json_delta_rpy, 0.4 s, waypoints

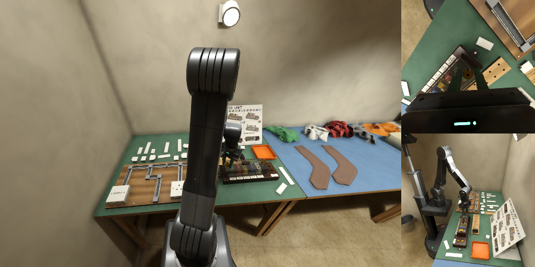R 400 -190 112, 0 0 -100, 65 76 0, 30. Base. Camera -82 -7 704, 79 -6 -61, -7 -100 0

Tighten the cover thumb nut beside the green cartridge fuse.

{"arm": {"position": {"x": 0.2, "y": -0.5, "z": -0.4}, "rotation": {"roll": 0.0, "pitch": 0.0, "yaw": -42.6}, "grip": 0.16}, "base": {"forward": 0.0, "left": 0.1, "turn_left": 0.0}}
